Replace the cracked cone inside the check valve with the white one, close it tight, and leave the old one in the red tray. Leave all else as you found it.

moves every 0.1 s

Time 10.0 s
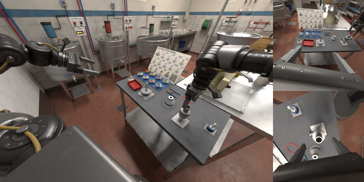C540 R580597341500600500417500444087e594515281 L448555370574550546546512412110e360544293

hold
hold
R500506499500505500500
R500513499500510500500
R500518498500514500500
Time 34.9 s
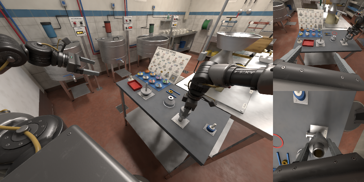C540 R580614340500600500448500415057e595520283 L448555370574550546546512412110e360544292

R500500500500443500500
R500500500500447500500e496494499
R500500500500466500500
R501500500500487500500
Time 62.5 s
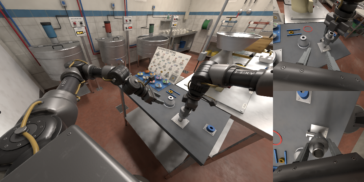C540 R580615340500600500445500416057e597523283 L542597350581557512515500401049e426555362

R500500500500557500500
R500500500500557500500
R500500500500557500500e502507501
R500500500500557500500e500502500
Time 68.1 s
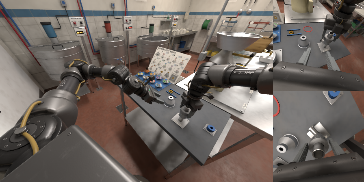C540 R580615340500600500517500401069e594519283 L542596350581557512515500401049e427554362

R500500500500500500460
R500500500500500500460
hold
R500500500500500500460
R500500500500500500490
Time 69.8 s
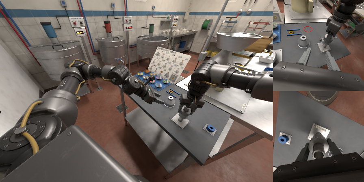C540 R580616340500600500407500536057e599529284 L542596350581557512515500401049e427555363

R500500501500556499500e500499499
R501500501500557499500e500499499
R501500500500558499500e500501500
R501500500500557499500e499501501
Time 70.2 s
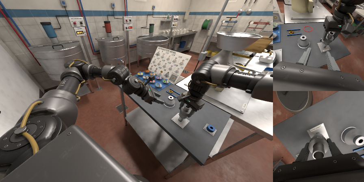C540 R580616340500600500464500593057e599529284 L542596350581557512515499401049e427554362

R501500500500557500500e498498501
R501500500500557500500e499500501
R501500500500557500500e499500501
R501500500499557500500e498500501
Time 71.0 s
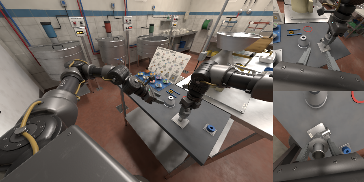C540 R580616340500600500593500536057e599529284 L542596350581557512515500401049e427554362

R500501500500554500500
R500500500500534500500
R500500500500513500500
hold
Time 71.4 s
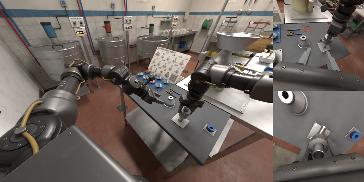C540 R580616340500600500599500486057e599530284 L542596350581557512515500401049e427555362

hold
R500500500500500500511
hold
hold
hold
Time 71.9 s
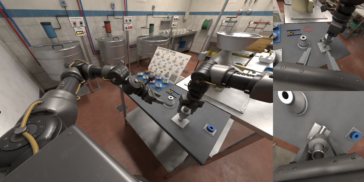C540 R580616340500600500599500486068e599530284 L542596350581557512515500401049e427555362

R500500499500496500500e498496500
R500500500500477500500e496490499
R500500500500456500500
R500499500500444500500
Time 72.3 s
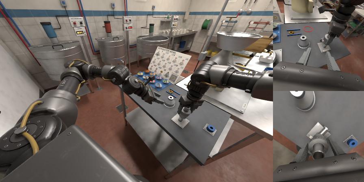C540 R580616340500600500598500518068e598527284 L542596350581557512515500401049e427554362

R500500500500443500500
R500500500500443500500
R500500499500442500500
R500499500500443500500
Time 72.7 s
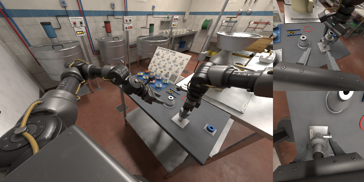C540 R580616340500600500552500585068e595523283 L542596350581557512515499401049e427555362

R500499500500443500500e497496500
R500499500500443500500e500500500
R500500500500443500500e502502500
R501500500500443500500e501501500
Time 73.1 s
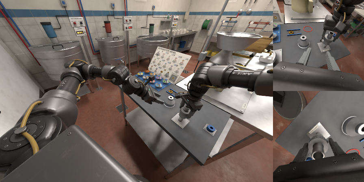C540 R580616340500600500472500596068e595522283 L542596350581557512515499401049e427555362

R500500500500443500500e500500500
R500500499500443500500e500500500
R500500499500443500500e500499500
R500500500500443500500e500500500
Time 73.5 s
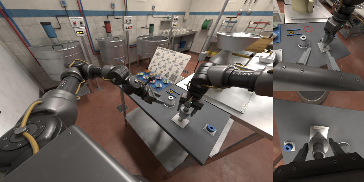C540 R580616340500600500410500544068e595522283 L542596350581557512515499401049e427555362

R500500500500442500500e499499500
R500500500500443501500e500500500
R500499500500443501500e501501500
R500500500500443500500e501501500
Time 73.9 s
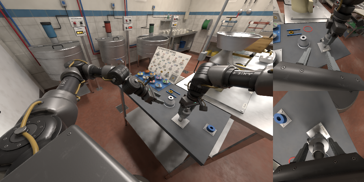C540 R580616340500600500404500472068e595521283 L542596350581557512515499401049e427555362

R500500500500442500500e499499500
R500500499500443500500e499499500
R500500499500442500500e500500500
R500500500500443500500e500500500
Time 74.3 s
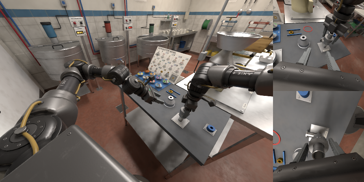C540 R580616340500600500466500406068e595521283 L542596350581557512515499401049e427554362

R500500500500447500500
R500500500500466500500e498498500
R500499500500487500500
hold
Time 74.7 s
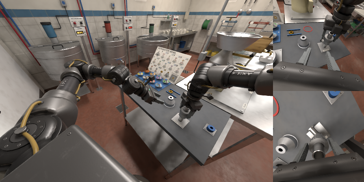C540 R580616340500600500517500401068e594521283 L542596350581557512515499401049e427555362

R500500500500500500460
R500500499500500500460
R500500499500500500460
R500499500500500500460
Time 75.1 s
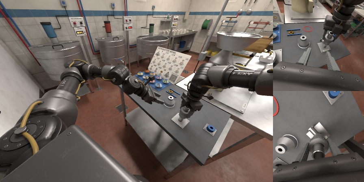C540 R580616340500600500517500402059e594521283 L542596350581557512515499401049e427554362

R500499500500500500490
R500499500500500500490
R500499500500504500490
R500500500500524500500
R500500501500545500500
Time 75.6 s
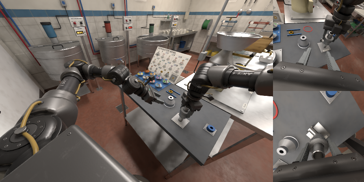C540 R580616340500600500504500400057e595521283 L542596350581557512515500401049e427554362

R500500501500555500500
R500500501500557500500
R500500501500557500500
R500500501500557500500
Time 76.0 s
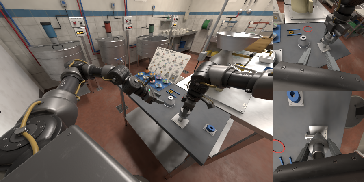C540 R580616340500600500430500428057e598527284 L542596350581557512515500401049e427554362

R500500501500558500500e503508501
R500500501500558500500e501502500
R500500501500558500500e501502500
R500500501500557500500e500500500
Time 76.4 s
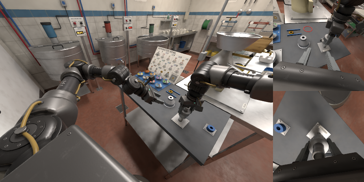C540 R580617340500600500400500504057e599530284 L542596350581557512515500401049e427555363

R500500501500558499500e498498500
R500500501500557499500e499500500
R501500501500558499500e499502501
R501500501500558499500e499499500
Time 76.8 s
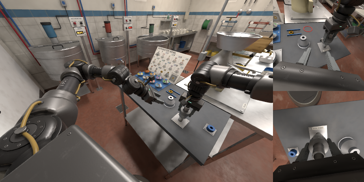C540 R580617340500600500436500577057e599530284 L542596350581557512515500401049e427555363

R501500501500558500500e498499501
R501500501500557500500e498499501
R501500501500558500500e498499501
R501500501499557500500e499500500
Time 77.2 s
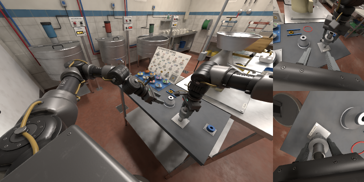C540 R580617340500600500515500599057e599529284 L542596350581557512515500401049e427555363

R501500500499558500500e499501501
R501500500499558500500e498500501
R501500500499558500500e499500500
R500500500499557500500e499503501
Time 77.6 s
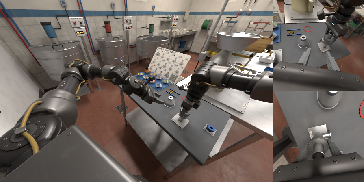C540 R580617340500600500584500555057e599530284 L542596350581557512515500401049e427555362

R500500500500557500500e499500501
R500500500500553500500
R500500500500534500500
hold
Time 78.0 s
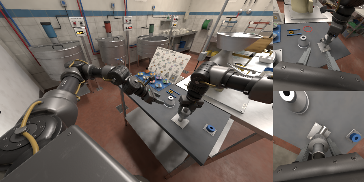C540 R580617340500600500599500488057e600532284 L542597350581557512515500401049e427555362

hold
R500500500500500500500
R500500500500500500511
hold
hold
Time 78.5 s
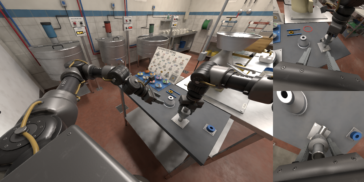C540 R580617340500600500599500486066e600532284 L542597350581557512515500401049e427555362

hold
R500500500500497500500
R500499500500479500500e497492499
R500499500500459500500
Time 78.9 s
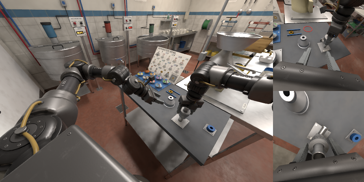C540 R580617340500600500600500498068e599530284 L542596350581557512515500401049e427555362

R500499499500448500500
R500499499500447500500
R500500500500447500500e493486499
R500500500500448500500
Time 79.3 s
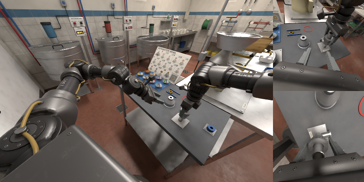C540 R580617340500600500574500567068e597525283 L542596350581557512515500401049e427555362

R500500500500447500500
R500500500500448500500
R500500500500447500500e498498500
R501499500500447500500e502502500
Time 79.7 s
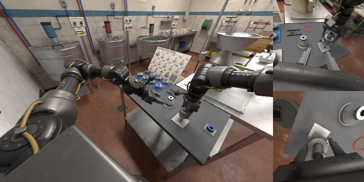C540 R580617340500600500515500599068e595522283 L542596350581557512515499401049e427555362

R501500499500448500500e502502500
R500500500500447500500e500500500
R500500500500447500500e500501500
R500499500500447500500e501501500
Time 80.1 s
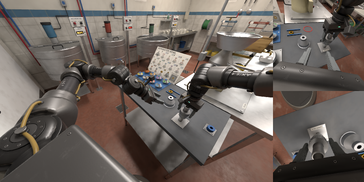C540 R580617340500600500434500575068e595522283 L542596350581557512515500401049e427555362

R500500500500447500500
R500500500500447500500e499499500
R500500499500448500500e501501500
R500500499500447501500e501501500
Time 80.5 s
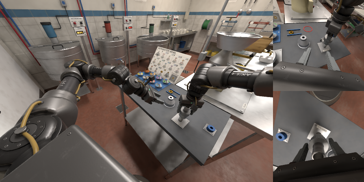C540 R580617340500600500400500508068e595522283 L542596350581557512515499401049e427555362

R500499500500447500500e500500500
R500500500500448500500e500501500
R500500500500447500500e501501500
R500500500500450500500
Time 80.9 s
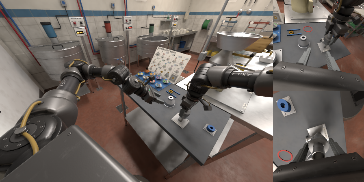C540 R580617340500600500423500436068e595522283 L542596350581557512515500401049e427554362

R500499500500469500500
R500500500500488500500
hold
R500500500500500500460
